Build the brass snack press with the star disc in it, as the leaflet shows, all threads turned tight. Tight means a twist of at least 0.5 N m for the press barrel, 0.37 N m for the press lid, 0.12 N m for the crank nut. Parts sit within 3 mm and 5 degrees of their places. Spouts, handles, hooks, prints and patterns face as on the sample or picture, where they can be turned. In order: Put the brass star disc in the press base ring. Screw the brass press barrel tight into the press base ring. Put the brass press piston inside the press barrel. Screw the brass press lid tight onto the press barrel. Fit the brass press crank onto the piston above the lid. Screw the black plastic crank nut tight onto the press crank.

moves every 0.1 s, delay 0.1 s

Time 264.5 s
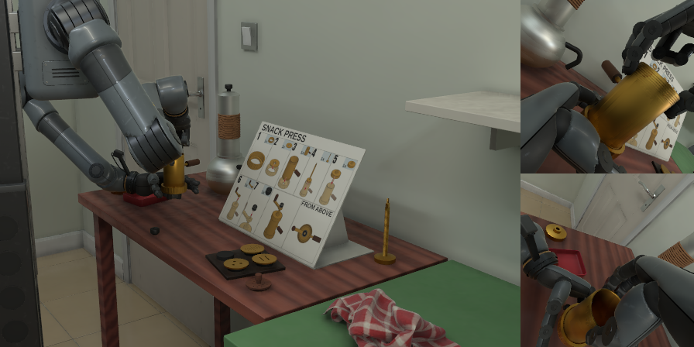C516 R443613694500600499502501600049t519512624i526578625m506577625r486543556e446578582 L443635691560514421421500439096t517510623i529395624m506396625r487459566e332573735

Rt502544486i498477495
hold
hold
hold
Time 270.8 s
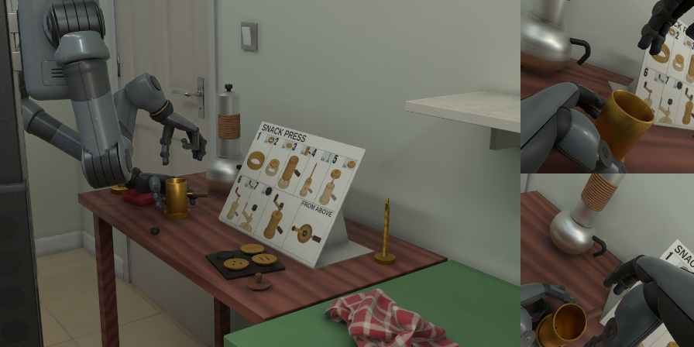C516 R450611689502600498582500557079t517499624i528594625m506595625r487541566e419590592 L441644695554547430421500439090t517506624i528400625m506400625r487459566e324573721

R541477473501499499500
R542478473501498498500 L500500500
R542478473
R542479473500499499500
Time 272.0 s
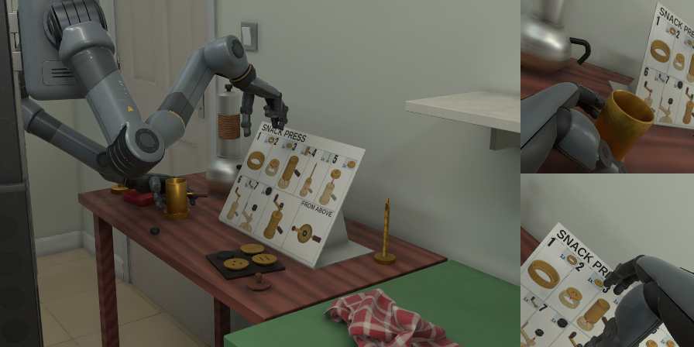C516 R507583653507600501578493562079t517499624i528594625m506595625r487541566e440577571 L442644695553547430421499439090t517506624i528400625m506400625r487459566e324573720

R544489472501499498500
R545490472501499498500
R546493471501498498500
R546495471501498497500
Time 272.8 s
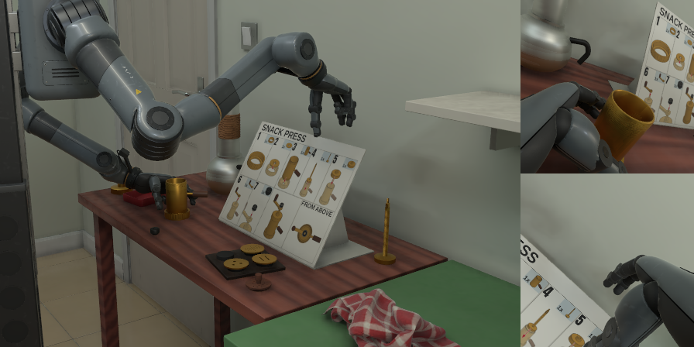C516 R544578630512599505575488565079t517499624i528594625m506595625r487541566e450568567 L441644695553547430421499439090t517506624i528400625m506400625r487459566e324573720

R544513473501498497500
R543520474501498497500
R538528477
R531537482500499498500
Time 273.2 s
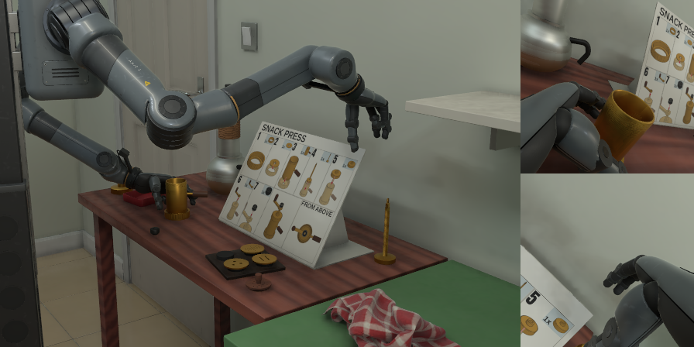C516 R563585618516599507572484567079t517499624i528594625m506595625r487541566e456563569 L441644695553547430421499439090t517506624i528400625m506400625r487459566e324573720

R522544487
R513546492500499499500
R506540497
R502528500
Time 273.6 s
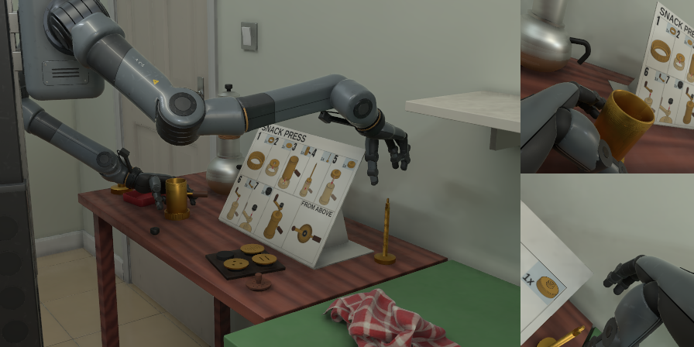C516 R571603613516598508571483568079t517499624i528594625m506595625r487541566e460562574 L442644695553547430421499439090t517506624i528400625m506400625r487459566e324573720

R500515501
hold
R499501500
hold
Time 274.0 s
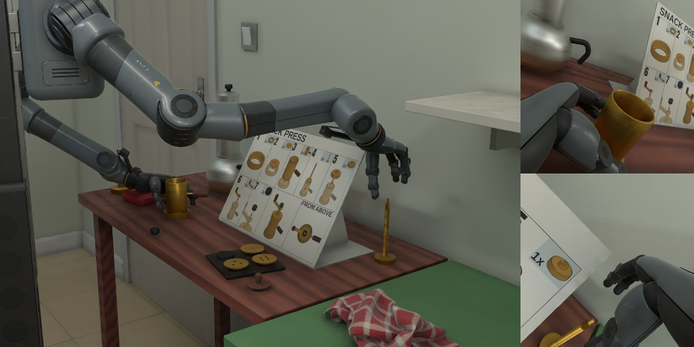C516 R572608613517598508571482568079t517499624i528594625m506595625r487541566e460563576 L441644695553547430421499439090t517506624i528400625m506400625r487459566e324573720

hold
R500504500t500505500i500496500m500495500
R500510500t500511500i499490500m500490500
R500519500t500512500i499489500m500489500
R500526500500500499500t500511500i499490500m500488500
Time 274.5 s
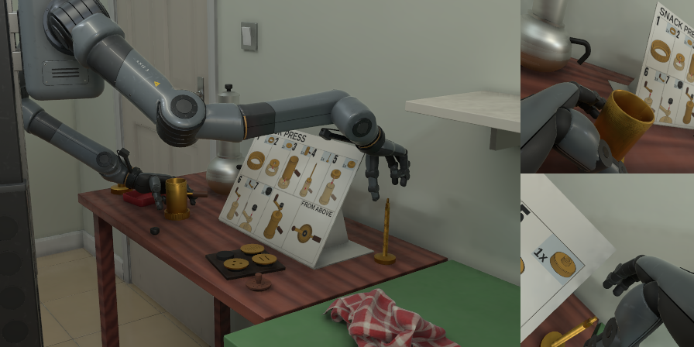C516 R572610613517598508571483568069t517504624i527590625m506590625r487541566e460563577 L441644695553547430421499439090t517506624i528400625m506400625r487459566e324573720

R500526500t500510500i499489500m500488500
R500521500t500510500i499489500m500488500
R500514500t500509500i500495500m500494500
R499510500t500502500i500495500m500496500
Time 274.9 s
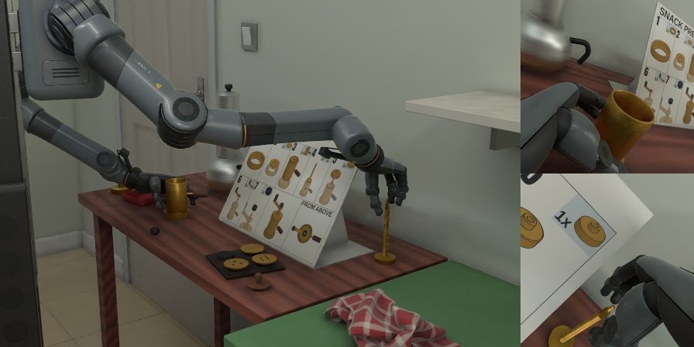C516 R572620613518598508571482568041t517518624i526575625m506574625r487541566e461565580 L442644695553547430421499439090t517506624i528400625m506400625r487459566e324573720

R500506500t500503500
Rt500502499i500497499m500497499
Rt500509498i500494499m500495498r500500498
Rt500501500i500499500m500500499r500500501
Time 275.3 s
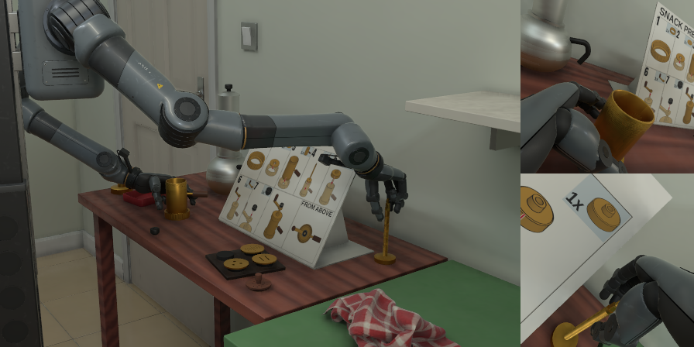C516 R572623613518598508571482568031t517522624i526570625m506570625r487541566e461565581 L441644695553547430421499439090t517506624i528400625m506400625r487459566e324573720

Rt500500501i500499500m500498500
Rt500501501i500496500m500497501
Rt500504500
Rt500505500i500496500m500495500
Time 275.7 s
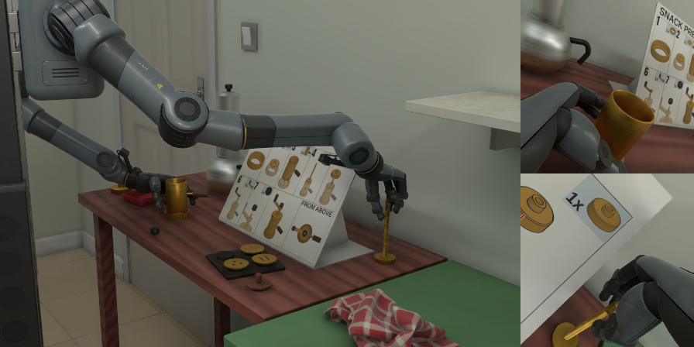C516 R572623613518598508571482568025t517525624i525567624m506567624r487541567e461565581 L442644695553547430421499439090t517506624i528400625m506400625r487459566e324573720

Rt500505500i500496500m500495500
Rt500504500i500496500m500495500
Rt500504500i500496500m500495500
Rt500504500i500496500m500495500
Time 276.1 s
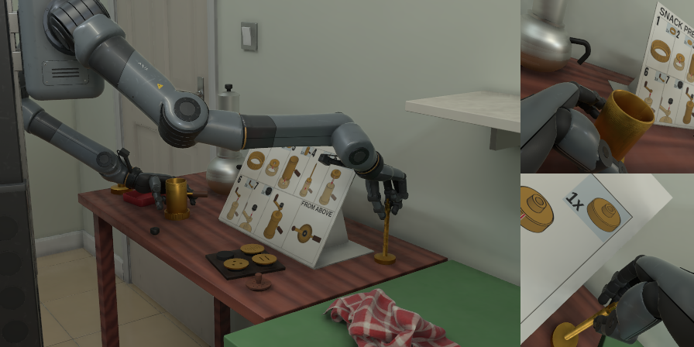C516 R572623613518598508571482568012t517532624i525561624m506560625r487541567e461565581 L442644695553547430421499439090t517506624i528400625m506400625r487459566e324573720

Rt500504500i500496500m500495500
Rt499500500i500495500m500495500
Rt500499500i500495500m500495500
Ri500495500m500500499
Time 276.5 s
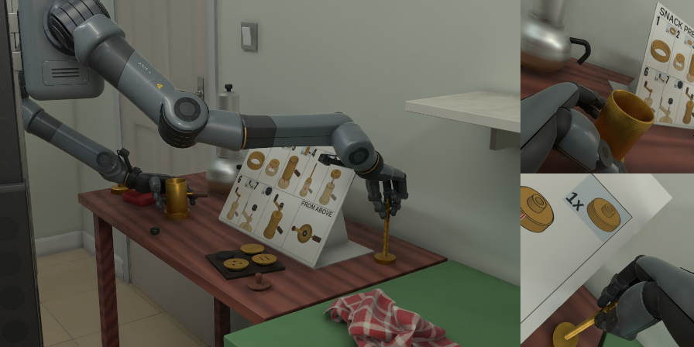C516 R572623613518598508571482568005t517534624i524556625m506555625r487541567e461565581 L441644695553547430421499439090t517506624i528400625m506400625r487459566e324573720

Rt501508498i500499499m500498498r500500499
Rt501514496i500497498m500496497r500500497
Rm500495498
Ri500496498m500494498r500500497
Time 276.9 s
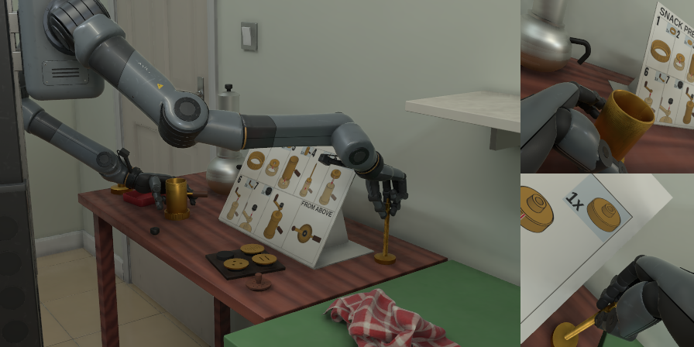C516 R572624613518598507571482568003t517535623i524555624m506554624r487541566e461565581 L442644695553547430421499439090t517506624i528400625m506400625r487459566e324573720

Ri500495498r500500497
Rr500500497
Rr500500497
hold
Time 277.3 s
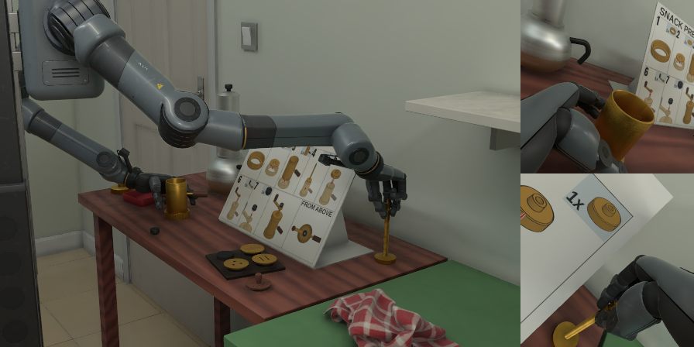C516 R572624613518598508571482568002t517536623i524555624m506554625r487541561e461565581 L442644695553547430421499439090t517506624i528400625m506400625r487459566e324573720

Rr500501497
hold
R500498500
R500492500t500510497r500501498
R499484500
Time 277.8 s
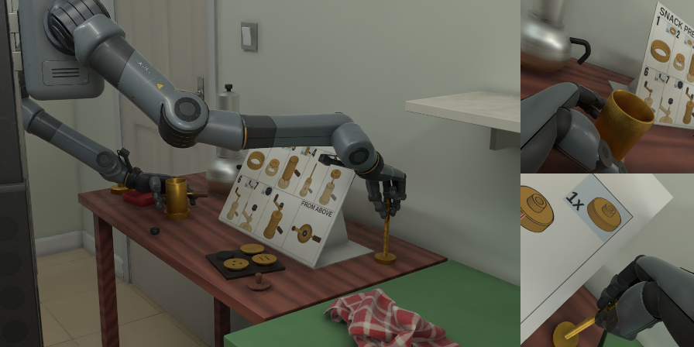C516 R572623613518598508571482568002t517536623i524555624m506554625r487542558e461565581 L442644695553547430421499439090t517506624i528400625m506400625r487459566e324573720

R498470498
R495457496500499500500
R492448492500498500500t501511496m500494497
R487447488500497501500t501513496i500494498
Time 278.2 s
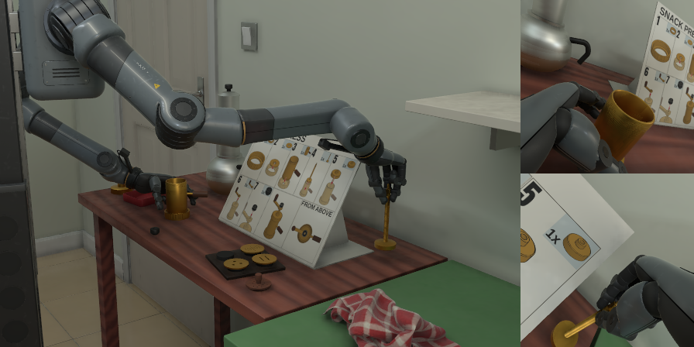C516 R571609612518598508570482569002t517536623i524555624m506554625r486542556e459564574 L442644695553547430421499439090t517506624i528400625m506400625r487459566e324573720

R484448485500496501500t501514495i499493497m500493496
R482449483499496501500
R480450481500495501500t501514495m500492496
R478452479500494501500
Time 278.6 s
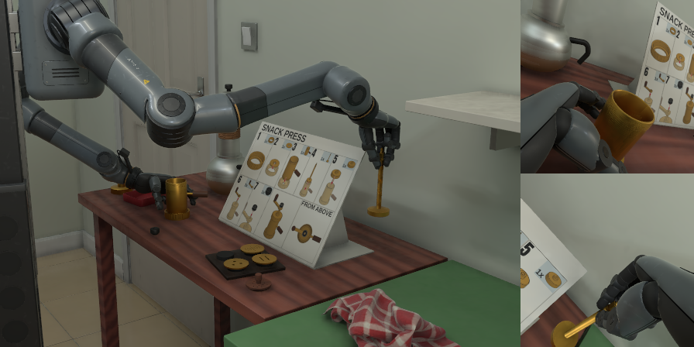C516 R565590606517598508567483572001t517536623i524554624m506553624r486542556e456561566 L442644695553547430421499439090t517506624i528400625m506400625r487459566e324573720

R476453477500494500500
R474455477500493501500
R469458482500492501500
R464462489499490501500
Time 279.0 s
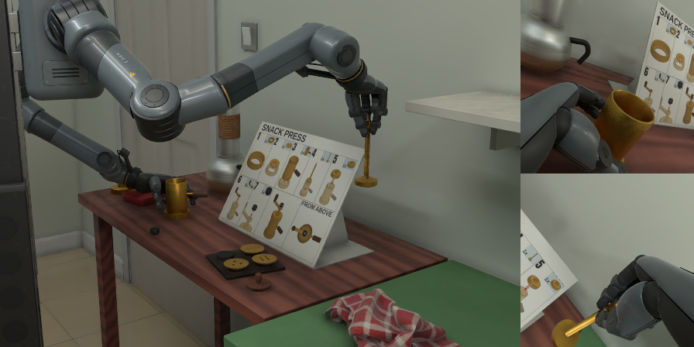C516 R553568596516598509560483579001t517537623i524554624m506553624r486542556e450554554 L442644695553547430421499439090t517506624i528400625m506400625r487459566e324573720

R458476503499487501500
R455490518500484502500
R458506530500484502500
R463516536500485502500
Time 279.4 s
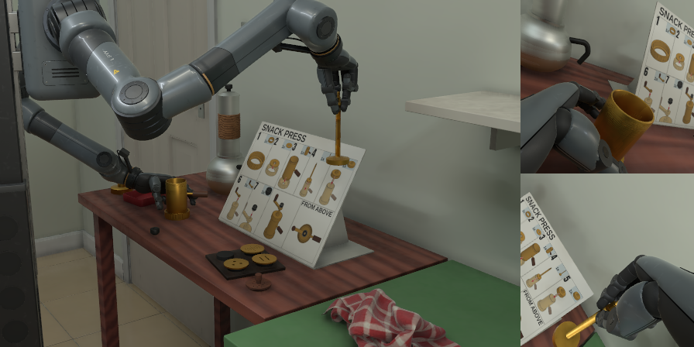C516 R538560598513599510546485587001t517537623i524554624m506553624r486542556e445554549 L441644695553547430420499439090t517506624i528400625m506400625r487459566e324573720

R467523538500487501500
R470525539500488501500
R472527540500489501500
R473527540500489501500
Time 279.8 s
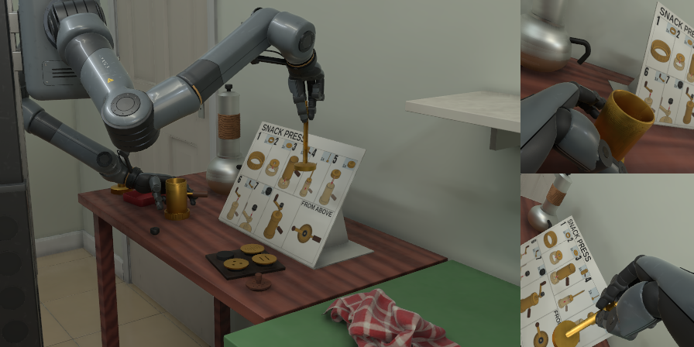C516 R522570616509599512526486596001t517537623i524554624m506553624r486542556e440561551 L442644695553547430421499439090t517506624i528400625m506400625r487459566e324573720

R472526540501489501500
R472525540501489500500
R471523540501489500500
R469521539500489500500
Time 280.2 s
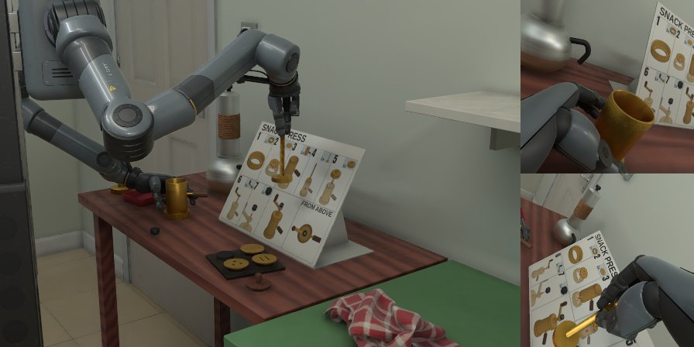C516 R511581631507599513512486598001t517537623i524554624m506553624r486542556e438565554 L442644695553547430421499439090t517506624i528400625m506400625r487459566e324573720

R467519540501489500500
R466517540501489500500e499513514
R464514539501489500500e500513515
R462510538501489500500e501510514
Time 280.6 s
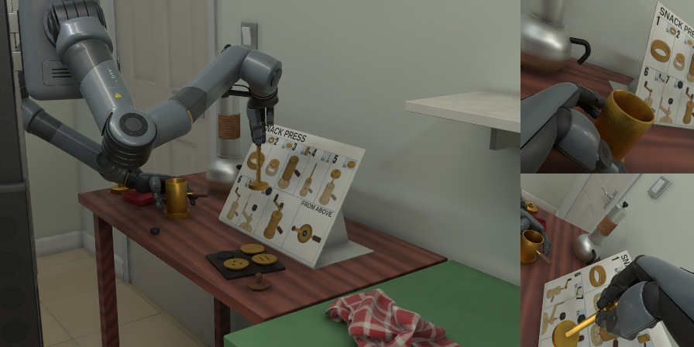C516 R498590648505599514496486599001t517537623i524554624m506553624r486542556e438570559 L442644695553547430421499439090t517506624i528400625m506400625r487459566e324573720

R461506537501489500500e502509514
R459502537501489500500
R458498535501490500500
R457495534501490500500
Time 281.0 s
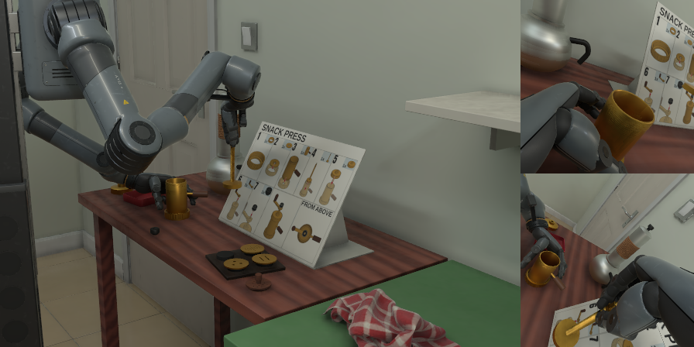C516 R481594665502599515480485597001t517537623i524554624m506553624r486542556e439574565 L442644695553547430421499439090t517506624i528400625m506400625r487459566e324573720

R456492533501490500500
R456492532501490500500
R456492532501490500500e505509525
R457494532501491501500
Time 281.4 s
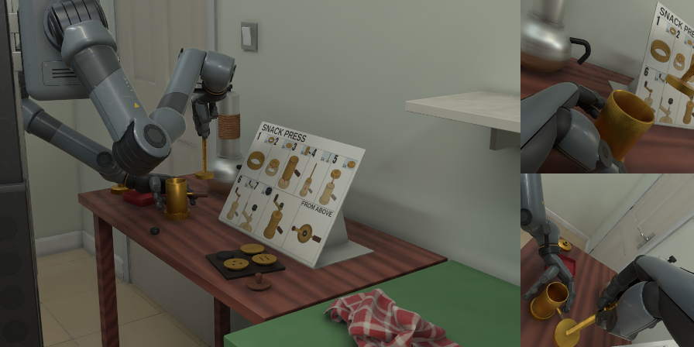C516 R462592679500599516466485593001t517537623i524554624m506553624r486542556e442577573 L442644695553547430421499439090t517506624i528400625m506400625r487459566e324573720

R461500530501492501500
R467507525501492500500
R479511515
R491512506501498500500
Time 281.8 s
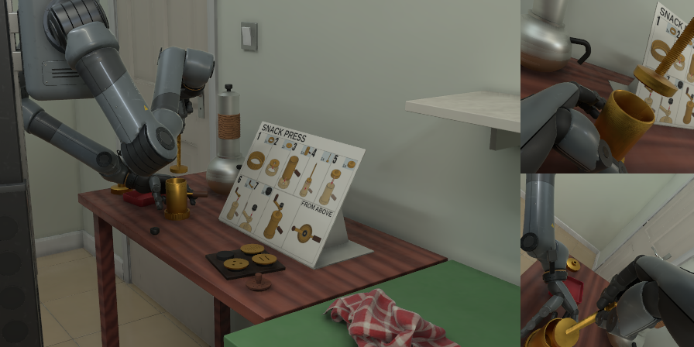C516 R445592692498599517454484587001t517537623i524554624m506553624r486542556e443580583 L441644695553547430421499439090t517506624i528400625m506400625r487459566e324573720

R498509501
hold
hold
hold
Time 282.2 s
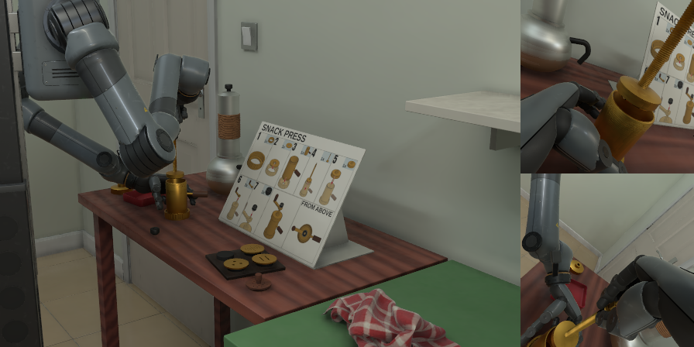C516 R443596694497598517452483586001t517537623i524554624m506553624r486542556e442581584 L442644695553547430421499439090t517506624i528400625m506400625r487459566e324573720

R500502499499500499500
R500506497498500497500
R500511497
R501514499
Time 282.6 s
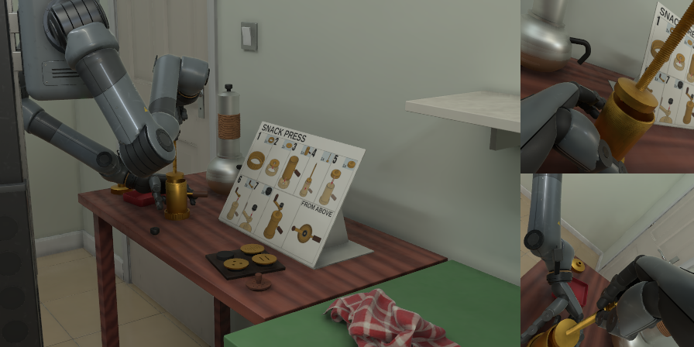C516 R443597693499599516452486587001t517537623i524554624m506553624r486542556e442581584 L442644695553547430421499439090t517506624i528400625m506400625r487459566e324573720

R500520500
R500526500
R500533499e487505496
R500536499
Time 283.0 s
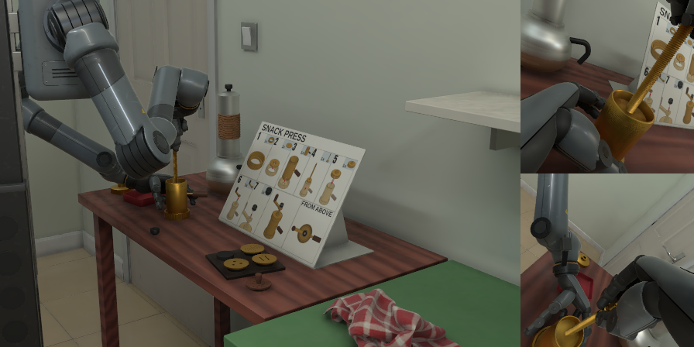C516 R443606693500599515452486587001t517537623i524554624m506553624r486542556e440582582 L442644695553547430421499439090t517506624i528400625m506400625r487459566e324573720

R499532500
R500525500
R500517500
R500511500
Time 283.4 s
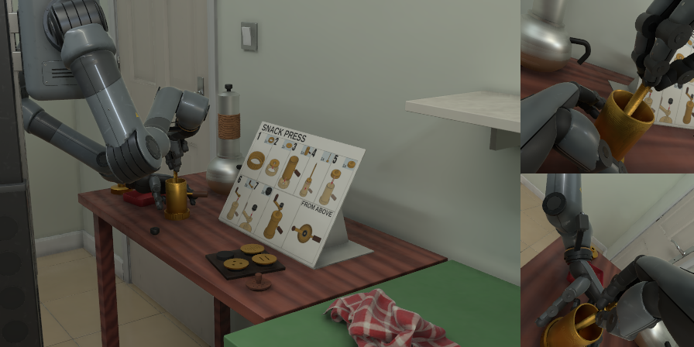C516 R443620693500599516452486587001t517537623i524554624m506553624r486542556e435583581 L441644695553547430421499439090t517506624i528400625m506400625r487459566e324573720

R500505500
hold
hold
Rt500507498i500497499m500496498
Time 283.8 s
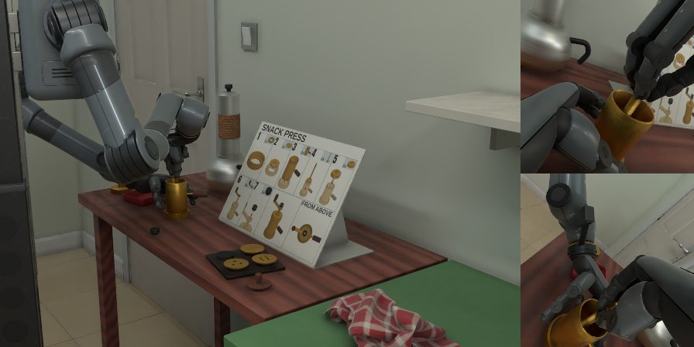C516 R443623693500599516452486587001t517536623i524555624m506553624r486542556e435583581 L442644695553547430421499439090t517506624i528400625m506400625r487459566e324573720

Rt500499500i500499500m500499500
Ri500501500m500501500
Rt500499500i500502500m500502500
R500501500t500499500i500502500m500502500
Rt500498500i500503500m500503500
Rt500492500i501510500m500512500r500499504
Rt500487500i501515500m500519499r500498506
